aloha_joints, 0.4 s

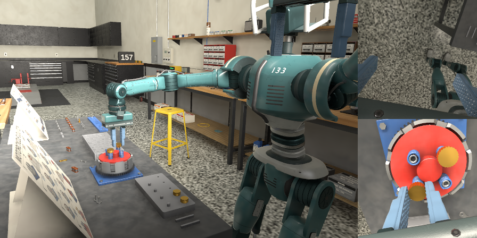R joints 82 45 -85 72 84 -88 -70, 558 -321 996, 0 0 -100, 99 11 0, 24. L joints -22 137 35 67 130 -108 8, 435 408 1361, 0 0 -100, 0 -100 0, 110. Torso joints 475. Base. Camera 836 738 1355, -45 -86 -23, -89 46 1
[-0.387, 2.399, 0.612, 1.171, 2.266, -1.889, 0.134, 1.00, 1.425, 0.790, -1.476, 1.253, 1.472, -1.527, -1.217, 0.21, 0.475, 0.000, 0.000, 0.000]

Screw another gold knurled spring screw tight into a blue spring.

[-0.387, 2.399, 0.612, 1.171, 2.266, -1.888, 0.134, 1.00, 1.418, 0.786, -1.467, 1.247, 1.465, -1.534, -0.239, 0.00, 0.475, 0.000, 0.000, 0.000]
